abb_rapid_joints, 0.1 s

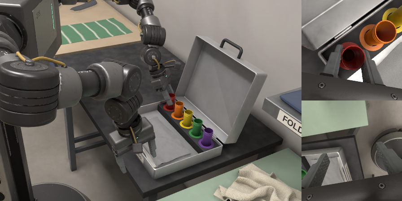R joints 113 59 -122 123 -63 -3 30, 466 -358 193, 19 11 -97, -84 -50 -23, 85. L joints 86 26 -113 104 -49 -34 -38, 579 137 79, 47 -15 -87, -31 -95 0, 33. Torso joints 800. Base. Camera 486 -1074 863, 1 84 -55, 100 3 6
T_ROB_R: MoveAbsJ [112.8,59.0,-121.6,123.0,-62.7,-3.4,30.4], vmax, fine, tool0;
T_ROB_R: g_MoveTo 84.9;
T_ROB_L: MoveAbsJ [86.1,25.7,-113.1,103.6,-48.5,-33.6,-38.2], vmax, fine, tool0;
T_ROB_L: g_MoveTo 32.5;
Set_torso [800.0];
Set_base [0.0,0.0,0.0];

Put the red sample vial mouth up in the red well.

T_ROB_L: MoveAbsJ [85.7,25.7,-113.2,103.2,-48.0,-33.8,-38.7], vmax, fine, tool0;
T_ROB_L: g_MoveTo 0.0;
